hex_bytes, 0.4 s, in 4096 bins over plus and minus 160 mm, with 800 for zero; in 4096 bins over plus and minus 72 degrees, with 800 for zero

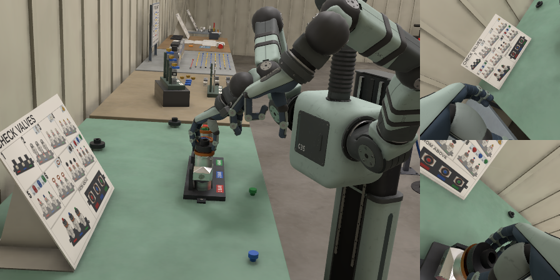R 6 404 1287, 0 100 1, -87 -1 49, 47, tips 13 9 105, 18 67 105, 4 69 106, -10 62 102. L 102 233 847, 1 100 0, 98 -1 -18, 66, tips 13 0 105, 20 -79 106, 5 -78 106, -8 -34 55. Base. Camera 547, 2 29 96, 100 -5 0

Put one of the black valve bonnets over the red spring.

7F68038078038018085D57F57DA8007F68278017FF82C8037FE8268068077FD7FD8008008002E8800800800800800800800800800800800800800800800
